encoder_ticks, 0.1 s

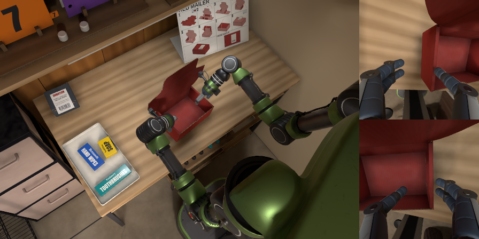R joints 1 8 91 50 -97 84, 530 -118 927, 12 18 -98, 16 -97 -16, 58, tips 0 -33 146, 12 42 149, -12 42 149. L joints 1 -1 104 48 -89 96, 500 124 948, 18 -15 -97, 7 -98 16, 61, tips 0 40 146, 12 -38 147, -12 -38 147. Torso joints 745. Base. Camera 122 431 2094, 30 -31 -90, -60 -80 8
2060,2137,3079,2622,948,3007,58,0,-33,146,12,42,149,-12,42,149,2057,2038,3237,2598,1035,3139,61,0,40,146,12,-38,147,-12,-38,147,745,0,0,2048

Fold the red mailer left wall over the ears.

2079,2112,3161,2630,925,3016,68,0,-35,146,12,35,147,-12,56,146,2143,2044,3227,2586,956,3074,73,0,45,145,12,-44,147,-12,-44,147,745,0,0,2048
